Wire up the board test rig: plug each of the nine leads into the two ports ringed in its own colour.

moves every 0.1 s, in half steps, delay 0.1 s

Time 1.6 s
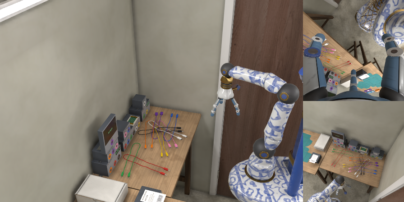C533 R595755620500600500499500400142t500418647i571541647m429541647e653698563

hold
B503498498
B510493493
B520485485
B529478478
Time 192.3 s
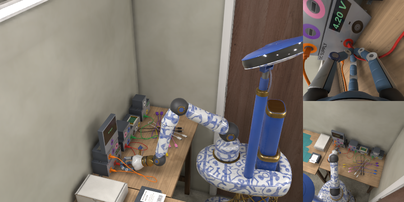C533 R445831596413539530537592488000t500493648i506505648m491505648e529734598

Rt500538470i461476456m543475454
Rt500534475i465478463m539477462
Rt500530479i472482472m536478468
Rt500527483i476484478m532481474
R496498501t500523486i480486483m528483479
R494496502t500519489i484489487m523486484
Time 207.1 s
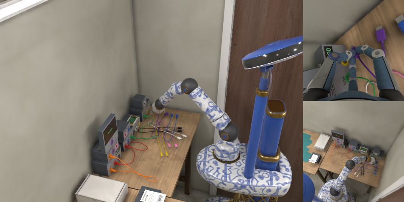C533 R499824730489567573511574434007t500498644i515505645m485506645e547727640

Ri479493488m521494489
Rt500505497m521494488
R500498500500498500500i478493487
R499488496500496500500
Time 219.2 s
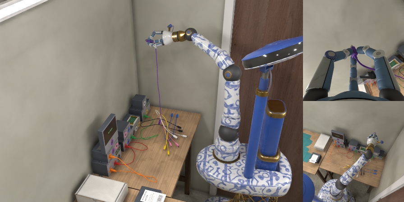C533 R494679696408524532523597492013t500491645i515509645m485509645e601699622

R529544552t501513493i486491492m513493493e532512534
R528544550t501511494i489493494m509494495
R527540546t501511494
R519530534t501511494
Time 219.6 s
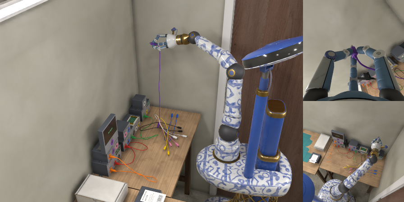C533 R500688707408524532523597492014t500491645i515509645m485509645e607701629

R512516517t501510494m510494495
R504504505
hold
hold
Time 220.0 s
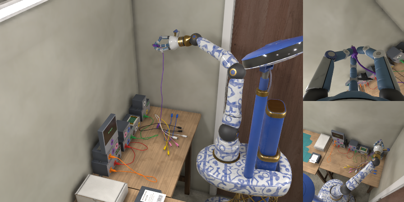C533 R503693712408524532523597492014t500491645i515509645m485509645e609703632

hold
hold
hold
R500500500
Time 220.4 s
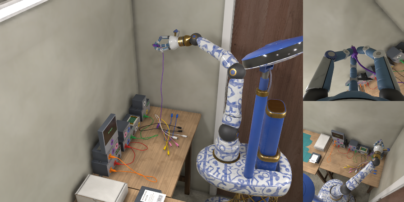C533 R503693712408524532523597492014t500491644i515509645m485509645e609703632

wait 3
R519524500
R538550501t501510495i488492494m511495495
R552562505
R547558502
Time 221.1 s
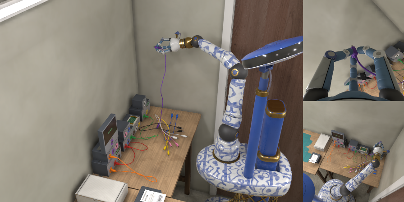C533 R507698712408524532523597492014t500491644i515509645m485509645e613703630

R532540500t501510494m510495495
R515518500t501510494i488492493
R504506499t501510494
R500502500t501510495
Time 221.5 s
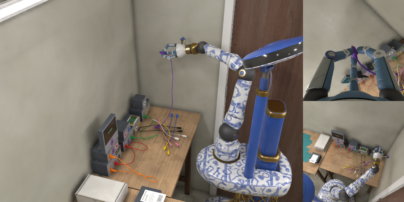C533 R514706712408524532522597492014t500491644i515509645m485510645e621704629

hold
hold
Rt501510494i487492493
Rt501510494
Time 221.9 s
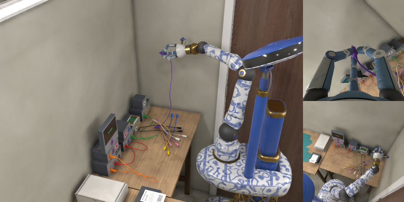C533 R514706712408524532523597492014t500491645i515509645m485510645e621704629

Rt501510494
Rt501509495
Rt501509495
Rt501509495
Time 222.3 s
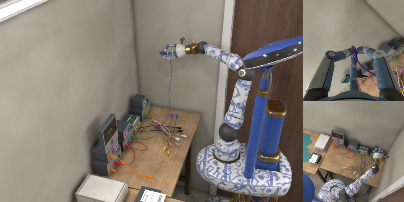C533 R514706712408524532523597492014t500491645i515510645m485510645e621704629

Rt501509495
Rt501509495
R501500497t501509495
R507502487501494497500t501509495
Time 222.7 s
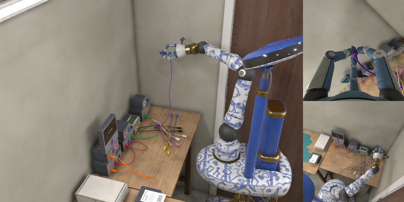C533 R514706712408524532523597492014t500491645i515510645m485510645e621704629

R513504475501486496500t501509495
R521506462499476492500t501509495e523512507
R527510452498468488500t501510494i486492492m511494494e522514516
R530512442499458484500t501512493i484490491m514492493
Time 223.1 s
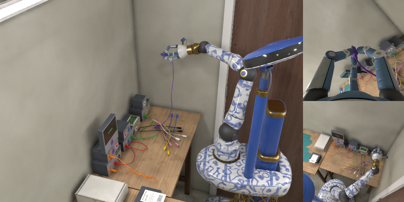C533 R516707707407527524527596494014t500491645i515510645m485510645e624705629

R530512436500452481500t502513492i482489490m516491491
R533514433500448481500t502514492i482489489m517491491
R535514430503446482500t502514492
R539512425504446486500t502514492i481489489
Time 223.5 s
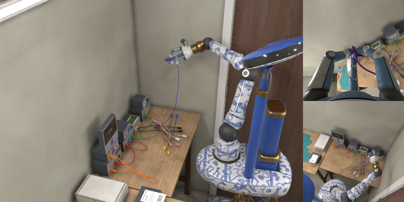C533 R522710693408539494538592504013t500492644i515510645m486510645e627708634

R542510422503446491500t502513492
R544508415504446492500t502513492
R547508410503446497500t502513492
R548506407500446500500t502513492e521522521
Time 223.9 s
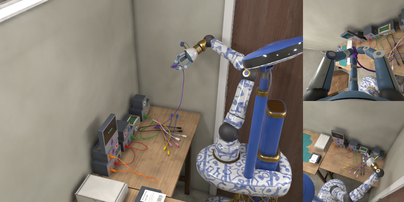C533 R531713676419546463541589522013t500492644i515510645m486510645e629711639

R550500406499450503500t502513492e524522517
R544488408497456503500t502513492
R537474406495464504500t502513492
R520448418494482502500t502513492
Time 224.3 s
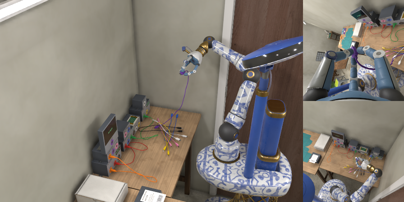C533 R541713656435545438530589534013t500492644i515510645m486510645e634715640

R502424439494500500500t502513492
R481406460494516500500t502513492
R466402479492528501500t502513492
R455404496492534502500t502513492
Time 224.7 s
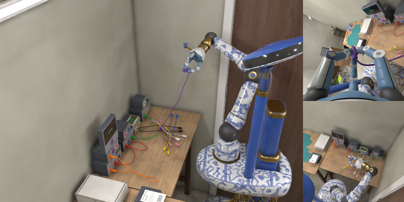C533 R542699643436543436529590531013t500492644i515510645m486510645e633711634

R448410508493534504500t502513492i481489488
R448422514494530506500t502513492
R451434518496526508500t502513492
R461450517498520507500t502513492
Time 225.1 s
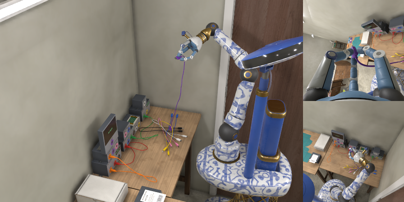C533 R531680644422539450533592521013t500492644i515510645m486510645e624705628

R470462512497514505500t502513492
R480474509499508503500t502513492
R487482506t502513492
R493490504500502500500t502513492i480489488
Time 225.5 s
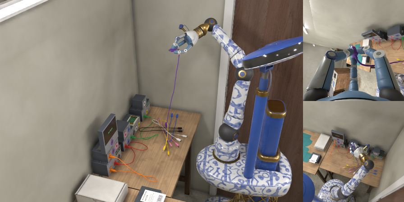C533 R525672647416536458532593516013t500492644i515510645m486510645e617703627

Rt502513492
R500498500499502503500t502513492
Rt502513492
R500500500500500500500t502513492
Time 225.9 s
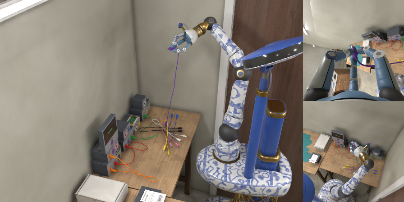C533 R524670647416536459532593516013t500492644i515510645m486510645e616702627

Rt502513492
Rt502513492
Rt502513492
R499502503499500503500t502513492
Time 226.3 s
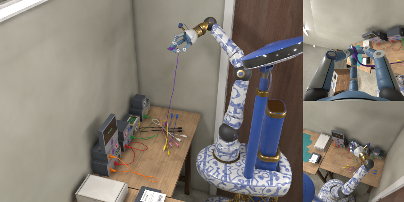C533 R524670647416536459532593516013t500492644i515510645m486510645e616702627

R490510507497502509500t502513492m517491490
R483518514493504519500t502513492
R480522517491506532500t502513492
R478524517488510542500t502513492
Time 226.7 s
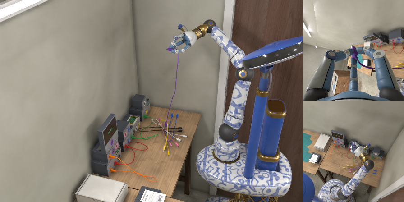C533 R522672649413529460526596513013t500492644i515510645m486510645e620703627

R477528514487518550500t502513492
R475530508487526550500t502513492
R473532502488536548500t502513492
R474532498490542541500t502512492
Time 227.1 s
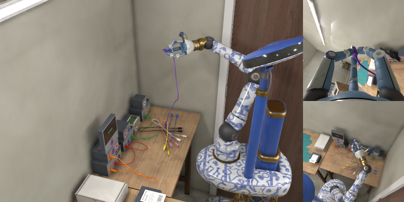C533 R516677652405495468494600504013t500492644i515510645m486510645e638712630

R479530494493540532500t502512492
R483526493495536523500t502512492
R478532490497536516500t502513493m516491491e429648693
R465540482498544513500t502513493
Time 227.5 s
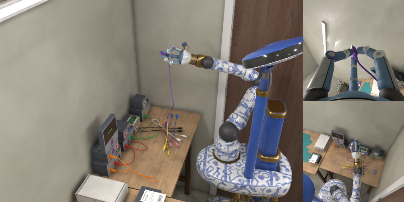C533 R512681652405470495470595505013t500492644i515510645m486510645e647731650

R454540468495554512500t502513493
R446532435493558504500t502513493
R439532412490552488500t502513493
R434532399485544471500t502513493
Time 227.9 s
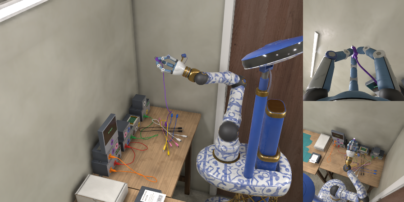C533 R503689646411464528467593514013t500492644i515510645m486510645e623739671

R433528393479534460500t502513492
R435526388473526454500t502513492m516492491
R436524390470520453500t502513492
R445520400472516458500t502512492e436430359
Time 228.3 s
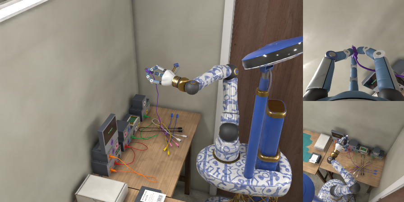C533 R490696626416491553493600506013t500492645i515510645m486510645e602710647

R454516416475512468500t502512492e458452368
R465512436480508477500t502512492
R472508452486506483500t502512493
R480504469491504490500t502512493
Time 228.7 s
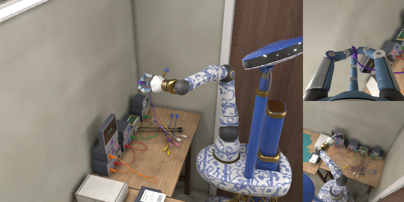C533 R480701609423520560517598488013t500492644i515510645m486510645e592699621

R487500479494502495500t502512493
R495500491t502512493
R497500497t502512493
Rt502512493
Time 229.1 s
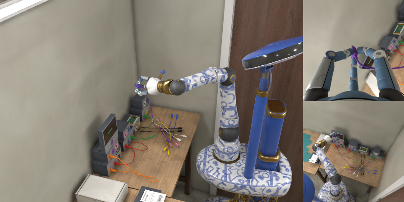C533 R477702604426527561521596483013t500492644i515510645m486510645e591698610

Rt502512493
R500498500499500498500t502512493
Rt502512493
Rt502512493
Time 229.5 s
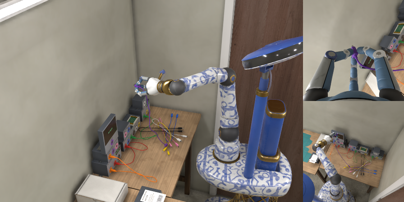C533 R477702604426527561521596483013t500492644i515510645m486510645e591698610

R501500502t502512493
Rt502512493
Rt502512493
Rt502512493
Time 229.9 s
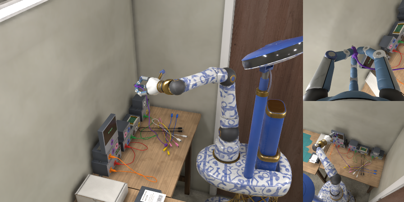C533 R477702604426528561522596483013t500492644i515510645m486510645e591698610

Rt502512493
Rt502512493
Rt502512493
R500492500500498500500t502512493
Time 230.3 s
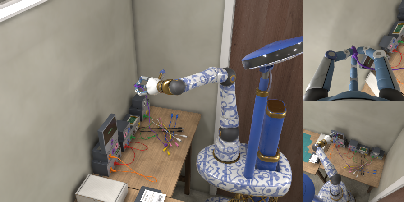C533 R477702604426527561522596483013t500492644i515510645m486510645e591698610

R499480498500496500500t502512493
R496462495501492502500t502512493
R492444488501484502500t502512493
R490434476501476502500t502512493
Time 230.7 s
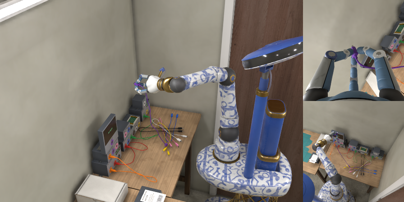C533 R477698603424527559522596484013t500492644i515510645m486510645e590698611

R490430457501468504500t502512493e499502515
R493452439503464503500t502512493e499502515
R498490427502468499500t502512493
R503532436499476496500t502512493
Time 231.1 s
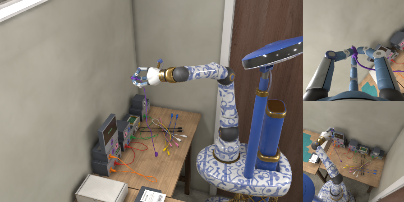C533 R474685595413526542524597489013t500492644i515510645m486510645e590698614

R507568462494488489500t502512494
R512588492493498483500t502512494
R515596508493504479500t502512493i479489487e500504521
R515596514493506479500t502512493e503502516
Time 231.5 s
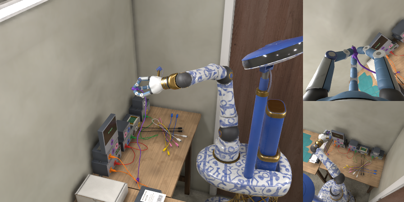C533 R475697586411533532531594489013t500492645i515510645m486510645e589699618

R516594516494506481500t502512493
R514594517492506482500t502512493i480489489
R513598515492504482500t502512493
R514598510493502483500t502512492i480489488
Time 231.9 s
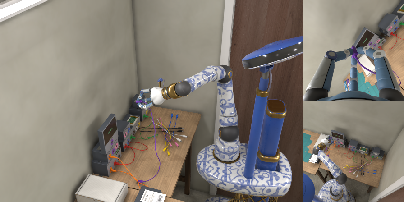C533 R479718589418545534542589483013t500492645i515510645m486510645e589700623

R514596506493500485500t502512493e501506516
R514596506493498485500t502512493e500504515
R513594502493496485500t502512493e499504515
R511596503494496487500t502512493e495504512
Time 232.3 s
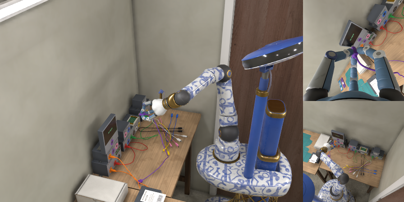C533 R482738590423555532551583479013t500492644i515510645m486510645e589701626

R509598501493496490500t502512493e495504506
R504598501493494492500t502512493e494500495
R496598501t502512493e493494477
R489594499t502512493e491488452
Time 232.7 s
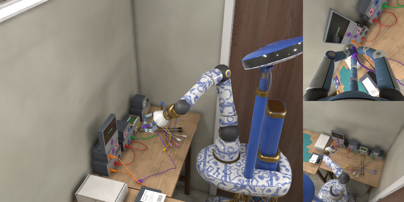C533 R483759590426562527557579477013t500492644i515510645m486510645e588701627

R482584497500498500500t502512493e493484427
R479572500501500502500t502512493e492484410
R476558503502500506500t502512493e473494441
R473548502502502508500t502512493
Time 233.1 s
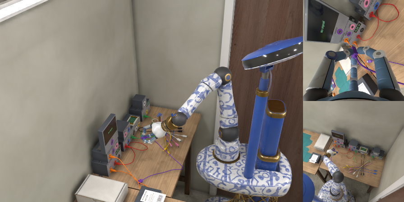C533 R480777591426562526558578477013t500492644i515510645m486510645e586698613

R469546501502502508500t502512493
R465548503505502509500t502512493
R455556504506504513500t502512493
R440566504507504515500t502512493
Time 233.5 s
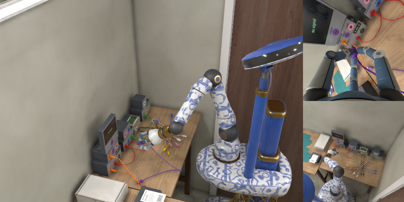C533 R474787591423557528553582479013t500492644i515510645m486510645e571703616

R428568506507504517500t502512493
R425562507509502516500t502512493
R430548510508500512500t502512493
R437532512505500509500t502512493
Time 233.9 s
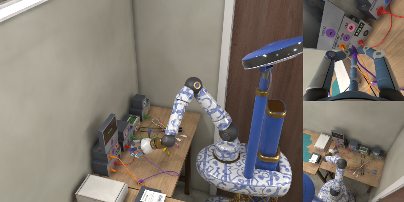C533 R460801593418547533544588482013t500492644i515510645m486510645e547717621

R447520513504500507500t502512493
R457514511t502512493
R473508508t502512493
R483504507t502512493
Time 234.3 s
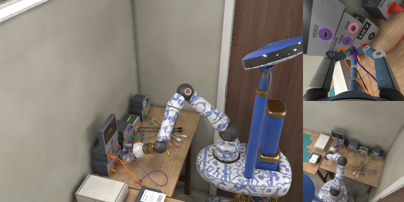C533 R449806595416543534540590485013t500492644i515510645m486510645e538726621

R491502505t502512493
Rt502512493
Rt502512493
R500498500t502512493
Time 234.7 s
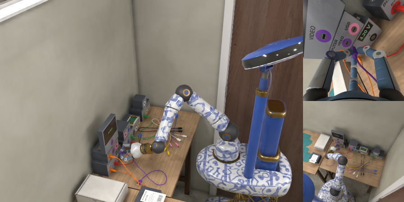C533 R446807596416542534540591485013t500492644i515510645m486510645e537727621

Rt502512493
Rt502512493
R500500500499500503500t502512493
R494498502492498507500t502512493
R489498506487496511500t502512493
R485498507483494512500t502512493
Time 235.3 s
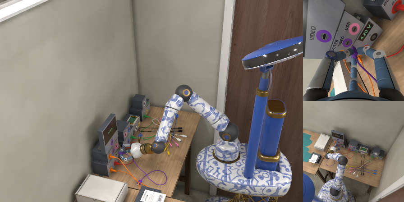C533 R446807596415541533538591484013t500492644i515510645m486510645e537727622

R485498507481492514500t502512493
R485498507481492514500t502512493
R487500506483492514500t502512493
R490500503488496510500t502512493
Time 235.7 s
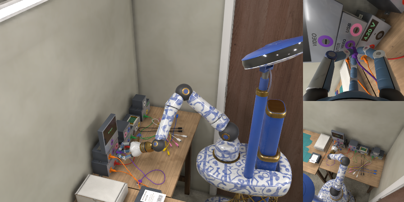C533 R443807597410537524530592474013t500492644i515510645m486510645e538730628

R496498501494498506500t502512493
Rt502512493
Rt502512493
R500500500t502512493
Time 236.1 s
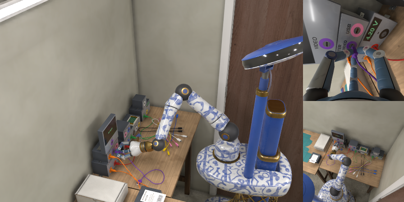C533 R441806597408533520526591469013t500492644i515510645m486510645e538731631

Rt502512493
Rt502514492i477487485m519490489
R498500501t502515491i475486483m521489487
R498502501t503515491
R496502501t503515491
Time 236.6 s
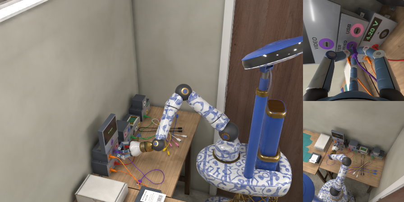C533 R441807597408533520526591469013t500492644i515510645m486510645e538731631

R494502502t503515491
R494500502t503515491
R495498504t503515491
R495498504t503515490
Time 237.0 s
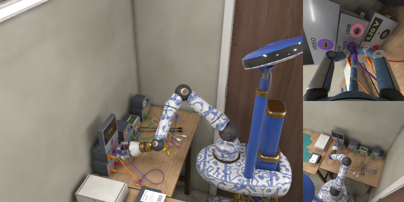C533 R440807598408533520526591469013t500492644i515510645m486510645e537732631

R492500502t503515490
R492500502t503515491
R492498502t503515491i477486485
R491498505t503515491
